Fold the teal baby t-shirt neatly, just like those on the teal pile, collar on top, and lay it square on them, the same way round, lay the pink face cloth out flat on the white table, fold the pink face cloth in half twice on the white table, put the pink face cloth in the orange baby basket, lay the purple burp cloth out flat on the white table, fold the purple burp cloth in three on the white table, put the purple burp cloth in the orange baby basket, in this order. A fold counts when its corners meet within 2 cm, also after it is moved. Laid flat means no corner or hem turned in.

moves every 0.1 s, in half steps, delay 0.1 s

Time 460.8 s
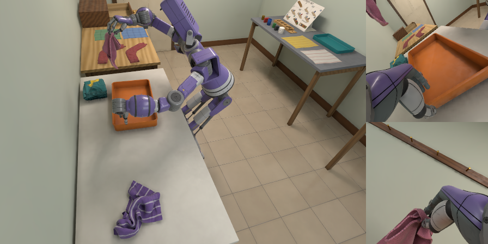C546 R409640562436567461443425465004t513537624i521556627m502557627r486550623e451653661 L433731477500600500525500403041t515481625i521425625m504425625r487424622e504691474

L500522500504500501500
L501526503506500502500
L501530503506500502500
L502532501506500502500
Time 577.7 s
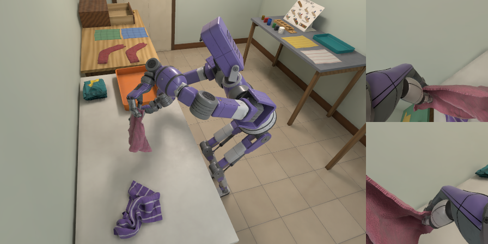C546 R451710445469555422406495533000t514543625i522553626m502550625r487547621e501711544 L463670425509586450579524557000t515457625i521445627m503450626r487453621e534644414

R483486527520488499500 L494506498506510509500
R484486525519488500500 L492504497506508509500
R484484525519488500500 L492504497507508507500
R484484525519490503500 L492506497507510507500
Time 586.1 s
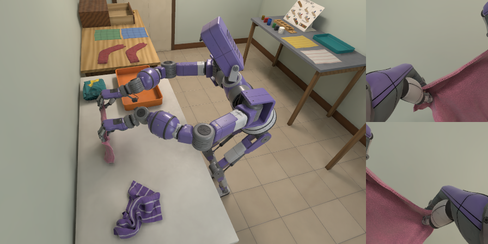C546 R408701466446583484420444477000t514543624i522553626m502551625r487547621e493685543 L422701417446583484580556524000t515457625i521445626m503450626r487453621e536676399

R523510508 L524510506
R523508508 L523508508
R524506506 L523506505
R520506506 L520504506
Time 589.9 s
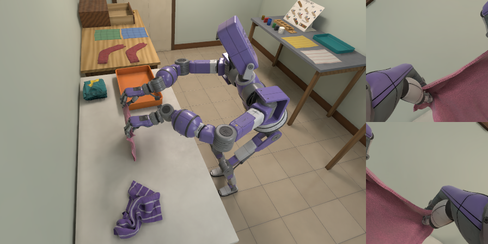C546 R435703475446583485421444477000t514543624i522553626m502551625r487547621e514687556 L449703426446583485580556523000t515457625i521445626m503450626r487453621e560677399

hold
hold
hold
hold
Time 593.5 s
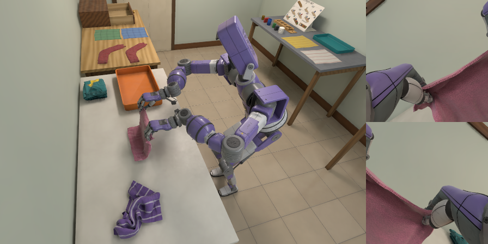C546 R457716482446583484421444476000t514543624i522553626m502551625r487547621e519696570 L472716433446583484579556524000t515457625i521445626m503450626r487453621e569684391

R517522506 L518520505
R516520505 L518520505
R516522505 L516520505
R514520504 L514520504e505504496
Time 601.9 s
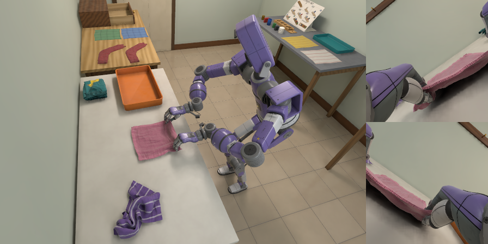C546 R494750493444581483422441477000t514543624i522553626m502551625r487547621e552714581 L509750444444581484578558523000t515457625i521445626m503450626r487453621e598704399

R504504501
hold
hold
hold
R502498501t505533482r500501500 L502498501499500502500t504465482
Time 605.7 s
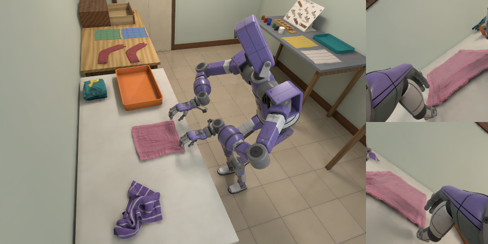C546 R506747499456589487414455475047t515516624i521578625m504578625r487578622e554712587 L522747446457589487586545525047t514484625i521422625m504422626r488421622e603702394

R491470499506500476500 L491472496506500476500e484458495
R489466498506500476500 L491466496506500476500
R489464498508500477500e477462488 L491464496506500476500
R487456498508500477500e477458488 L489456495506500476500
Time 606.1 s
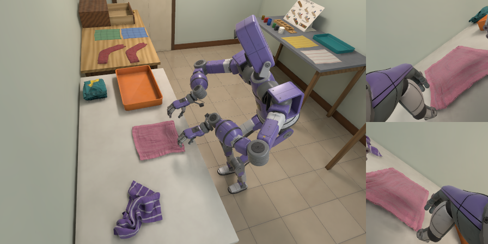C546 R505741499473596492408472474047t515515624i521578625m504578625r487578622e549706585 L521741445473596492592528527048t514484625i521422625m504422626r488421622e600694393

R487452498507500478500e478460486 L487452494507500478500
R487446498507500478500 L489446495507500478500
R487444498506500480500 L487442494506500480500
R485444497505500482500 L487442494505500482500
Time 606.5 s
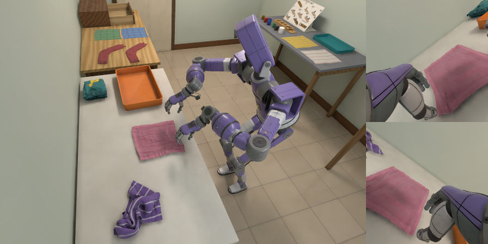C546 R503731499489599497405488473047t515515624i521578625m504578625r487578622e545697582 L519731444488599497595512528048t514485625i521422625m504422626r488421622e597685394

R487448498504500483500 L487448494505500484500
R489460498503500488500 L491460496503500488500
R494470498503500492500 L494470498503500492500
R497484498 L496484499
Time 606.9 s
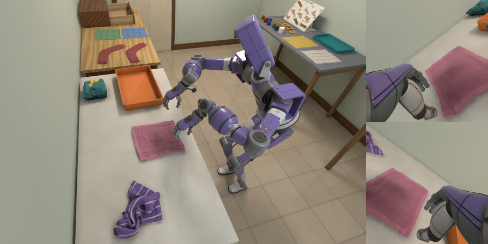C546 R501721498499600499404499472047t515515624i521578625m504578625r487578622e541691578 L517721443499600500596501528048t514484625i521422625m504422626r488421622e595679395

hold
hold
hold
B504500500
B514500500
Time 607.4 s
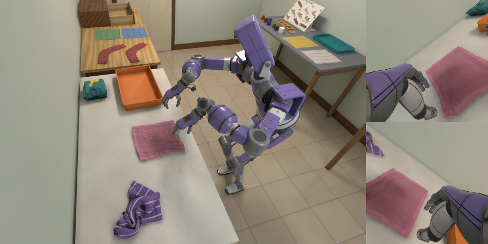C546 R501720498500600500404500472047t515515624i521578625m504578625r487578622e541690577 L517720443500600500596500528048t514484625i521422625m504422626r488421622e594678396

L498502499 B530500500
B544500499
B555500499
B559500499
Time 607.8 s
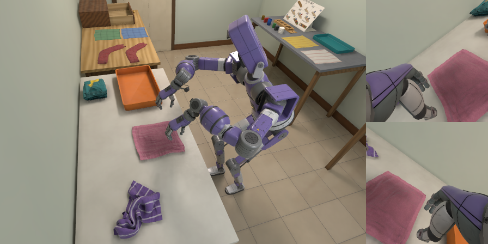C546 R488720495500600500404500473047t515515624i521578625m504578625r487578622e531690574 L504720440499600500596501528048t514484625i521422625m504422626r488421622e584678393

B560500499
B555500499
B545500499
B530500500
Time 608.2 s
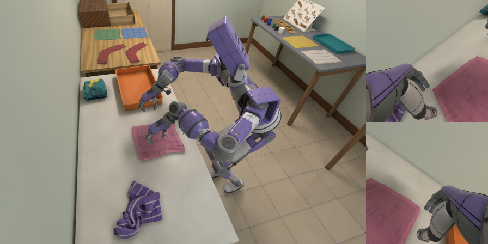C546 R464720488500600500404500473047t515515624i521578625m504578625r487578622e508690568 L480720433500600500596500528048t514484625i521422625m504422626r488421622e560678386

R508494503 B515500500
hold
hold
hold
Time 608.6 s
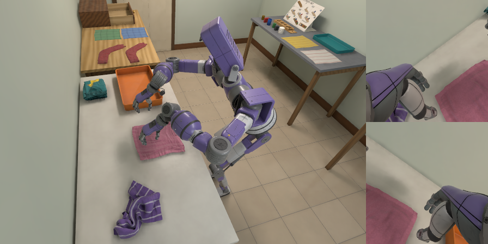C546 R459720487500600500404500473047t515515624i521578625m504578625r487578622e499690565 L475720432500600500596500528048t514484625i521422625m504422626r488421622e552678384

hold
hold
hold
hold
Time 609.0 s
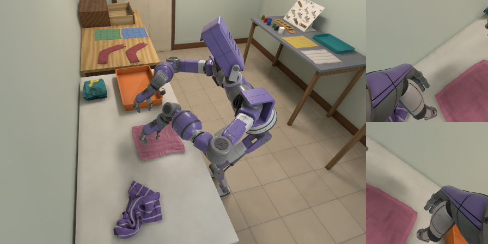C546 R460720487500600500404500473047t515515624i521578625m504578625r487578622e500690566 L476720432500600500596500528048t514484625i521422625m504422626r488421622e552678384

R504506501 L503506502
R507512500 L509512504
R514520500500498500500 L516520505500498500500
R518526498 L519526508
R523536498500496500500 L524536511500498500500
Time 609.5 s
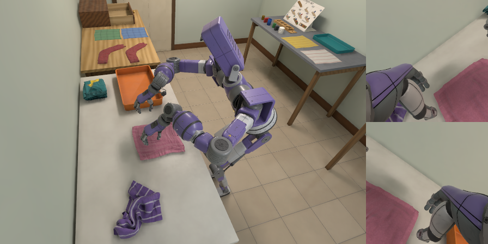C546 R461722487500600500404500472047t515515624i521578625m504578625r487578622e500691566 L477722432499600500596501528048t514484625i521422625m504422626r488421622e553679383

R525538497 L526538512500496500500
R527540499500496500500 L530540512
R527538499 L528538511
R524536499500498500500 L525536509500498500500
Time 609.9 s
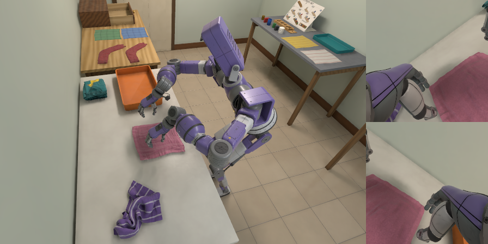C546 R466730486500600500405500470047t515515624i521578625m504578625r487578622e502695568 L483730435499600500595501530048t514484625i521422625m504422626r488421622e554683383

R522532500500498500500 L521530509500496500500
R516524501 L518524509
R510516499 L513516506e500500500
R506508499 L506510502
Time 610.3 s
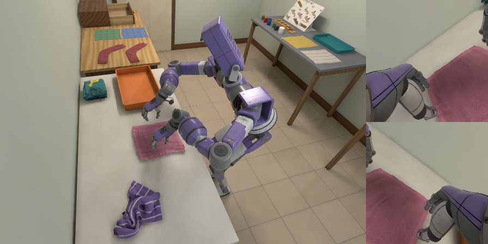C546 R471736486500600500405500469047t515515624i521578625m504578625r487578622e504699569 L487736437499600500595501532048t514484625i521422625m504422626r488421622e555687382

L500502500
R500500500
hold
L500500500
R500504500 L500504500
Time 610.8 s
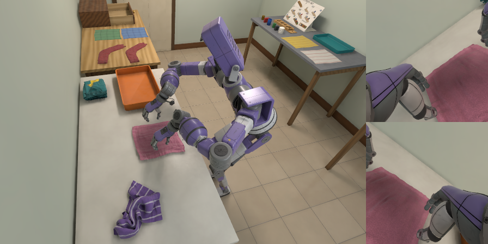C546 R471737486500600500405500469047t515515624i521578625m504578625r487578622e504700569 L488737437499600500595501532048t514484625i521422625m504422626r488421622e555687382

R500508500500498500500 L500508500
R500514500e502500504 L500516500
R500520500e502500501 L500520500
R500524500 L500524500
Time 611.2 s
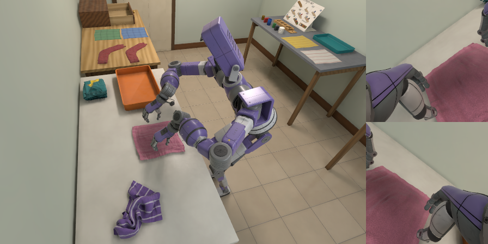C546 R471739486500600500405500468047t515515624i521578625m504578625r487578622e504700569 L488740437499600500595501532048t514484625i521422625m504422626r488421622e555687382

R500528500 L500526500
R500528500 L502528501
R500528500 L502528501
R502528501 L500528500
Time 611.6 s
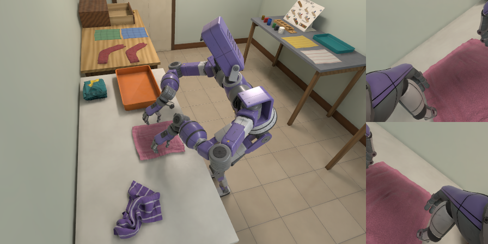C546 R471745486500600500405500468047t515515624i521578625m504578625r487578622e505702570 L488745437499600500595500532048t514484625i521422625m504422626r488421622e556690383

R502528501 L500528500
R500526500 L500526500
R500522500 L500522500
R500516500 L500516500
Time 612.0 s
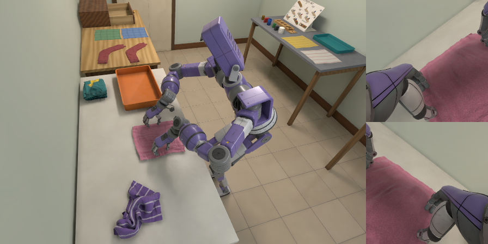C546 R471751486500600500405500468047t515515624i521578625m504578625r487578622e506705570 L488751437500600500595500532048t514484625i521422625m504422626r488421622e556693383

R500512500 L500512500
hold
hold
hold
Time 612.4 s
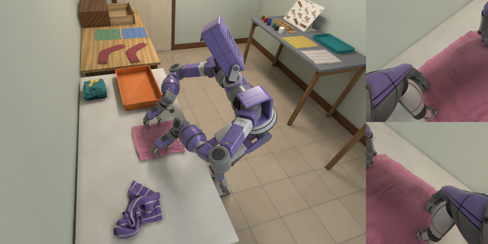C546 R471753486500600500405500468047t515515624i521578625m504578625r487578622e506706570 L488753437499600500595500532048t514484625i521422625m504422626r488421622e556695384

R500502500
L500504500
R500504500 L500506500
R500506500 L500506500
R500506500 L500506500
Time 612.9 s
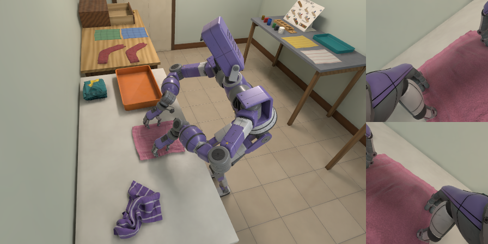C546 R471753486500600500405500468047t515515624i521578625m504578625r487578622e507706570 L488753437499600500595501532048t514485625i521422625m504422626r488421622e556695384

R500506500 L500508500m500499500
R500506500 L500508500
Lt501500499
hold
Rm500501500
Ri500501500 Lt501499500i501500500
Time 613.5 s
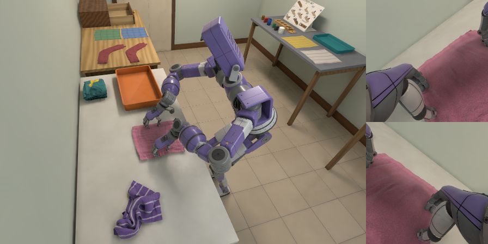C546 R471754486499600500405499468047t515515624i521578625m504578625r487578622e507707570 L488754437499600500595501532048t515485624i521422625m504423625r488421622e556695384

Lm499498500
hold
Rt500505500i500495500m500496500r500495500 Lt501495500i500505500m500504500r500505500
hold
R500506500i500495500m500496500r500495500 Lr500505500
Rt500505500i500495500m500496500r500495500 Lt500496500i500505500m500504500r500505500
Ri500495500m500496500r500495500 Lt500496500i500505500m500504500r500505500
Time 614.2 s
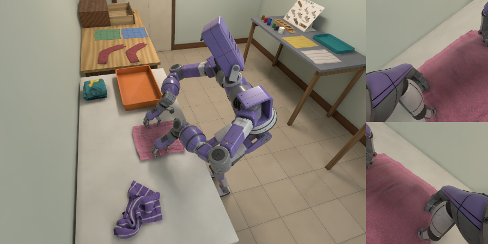C546 R471754486499600500405499468041t515518624i521574625m504575625r487574622e507707570 L488754437499600500595501532042t515482624i521425625m504425625r488426622e556695384

Rt500505500i500495500m500496500r500495500 L503508499i500505500m500504500r500505500
Rt500505500i500494500m500496501r500494500 Lt500496500i500505500m500504500r500505500
R500504500t500506500i500494500m500496501r500494500 Lt500496500i500505500m500504500r500505500
Rt500506500i500494500m500495500r500494500 L500506500t500496500i500505500m500504501r500505500
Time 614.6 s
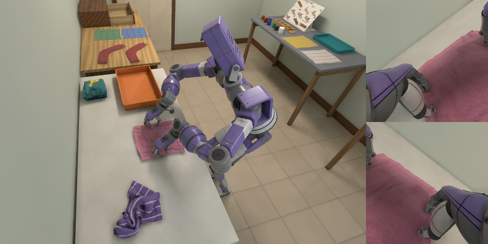C546 R471754486499600500405499468035t515520625i521569626m504571625r487567622e507707570 L488754437499600500595501532036t515480624i521429625m504429625r488432622e556695384

Rt500506500i500494500m500494500r500494500 Lt500495500i500506500m500504501r500505500
Rt500506500i500494500m500494500r500494500 Lt500495500i500506500m500504500r500505500
Rt500507500i500493500m500495500r500494500 Lt500495500i500506500m500505500r500505500
Rt500507500i500493500m500494500r500494500 Lt500495500i500507500m500505500r500506500
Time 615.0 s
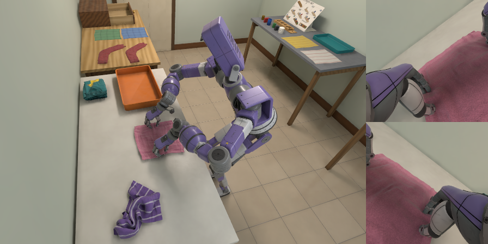C546 R471754486499600500405499468023t515525625i521563626m504564626r487560622e507707569 L488754437499600500595501532027t515477624i521435626m504434625r488438622e556695384

Rt501508499i500493499m500494499r500494500 Lt500495500i500507499m500505500r500506500
Rt501508499i500492499m500495500r500494500 Lt500494500i500508499m500505500r500506500
Rt501508499i500493499m500495500r500494500 Lt500494500i500507499m500505500r500506500
Ri500493499m500495500r500495500 Lt500494500i500506500m500505500r500506500
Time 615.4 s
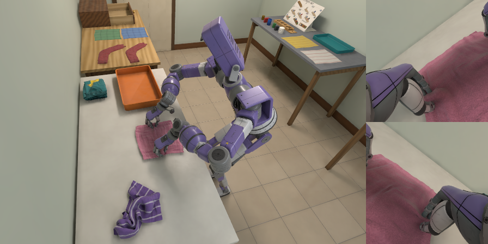C546 R471754486499600500405499468010t515531625i521556626m504558625r487552622e507707569 L488754437499600500595501532016t515472625i521441626m504440625r488445622e556695384

Rt500501500i500493499m500495500 Lt500493500i500506500m500505500r500506500
Rt500501499i500498499m500494500 Lt500497499i499507499m500505500
Rm500494499 Li499504499m500505500
R502506501m500494499 L503508499m500506500
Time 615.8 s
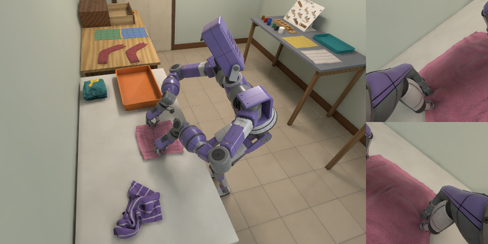C546 R471753486499600500405499468006t515531625i521552626m504553626r487547622e507706569 L488754437499600500595501532011t515471626i522445627m504444626r488452622e556695384

Rt501517496i499491497m500497498 Lm500506499
Rt503529490i498485494m501494496 L504506501t501490498i500507498m500503498
Rt504538483i498479490m501491494 Lt502477493i499514494m500506496
Rt504537483i496479490 Lt504465487i498521491m501509495
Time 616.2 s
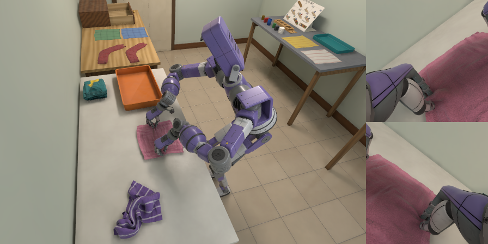C546 R471753486499600500405499468002t516533625i522549625m504550625r487547622e507707569 L488753437499600500595501532010t515472625i521446626m504447626r488453622e556695384

Ri495480490m500491495 Lt504464484i498522489m501511494
Rt504536483m500490495 L500506500t503468485i498520490
Rt504536483i497478489m501490495 Lt503468485i497521490
L500508500m501511495
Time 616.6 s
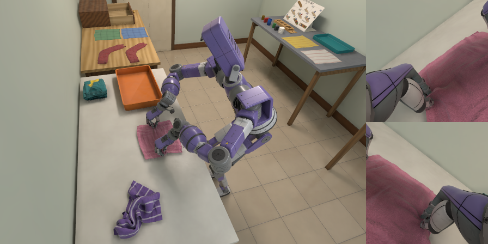C546 R472753486500600500405499468000t515535625i521550626m502549625r487547622e507707569 L488754437499600500595501532001t516464624i521449626m504448625r488453622e556695384

Li498522490
Lt503467485
Rt504536483 Lm502511495
Lt504466484i498522489
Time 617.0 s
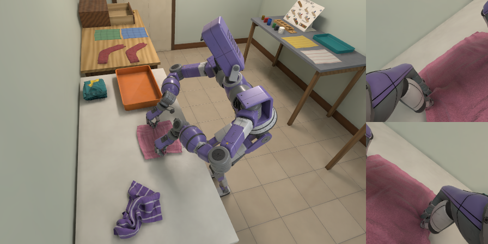C546 R472753486500600500405499468000t515535625i521550626m504549625r487547622e507707569 L488754437499600500595501532001t516465624i521449626m503449625r488453622e556696384

Lm501512494
hold
R499502502 L501502498
R499494502 L501494498t504465484i497523489
